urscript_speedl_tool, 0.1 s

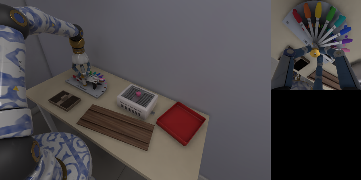R -275 480 692, 0 100 1, 99 0 -16, 24, tips 0 -22 146, 14 11 145, -8 20 144. Base. Camera 1323, 6 64 77, 100 -9 0

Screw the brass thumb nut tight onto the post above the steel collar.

speedl(in_tool([0.000, 0.000, 0.000, 0.00, 0.00, 0.00]), a=5)
rq_move(207)
set_thumb([0.000, -0.010, 0.001])
set_index([0.000, 0.000, 0.000])
set_middle([0.000, 0.000, 0.000])
set_base([0.000, 0.000, 0.00])
